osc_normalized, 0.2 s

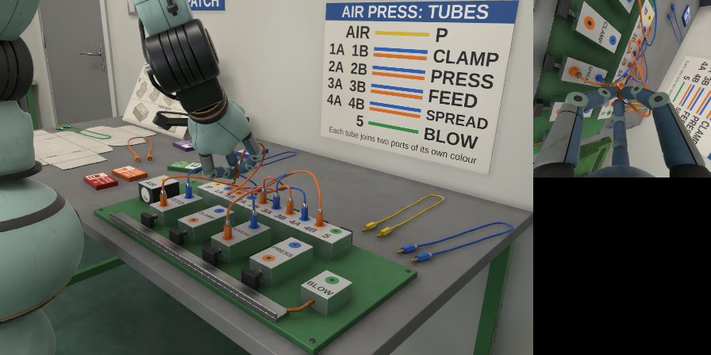R 208 -326 164, 63 17 -76, 77 -26 58, 10, tips 0 -17 147, 11 0 145, -11 1 144. Base. Camera -382 -778 406, 78 52 -34, 55 -83 0

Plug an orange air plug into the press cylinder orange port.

[-0.135, -0.233, -0.042, -0.179, -0.082, 0.090, 1.00, 0.000, 0.000, 0.000, 0.000, 0.000, 0.000, 0.000, 0.000, 0.000, 0.000, 0.000, 0.000]
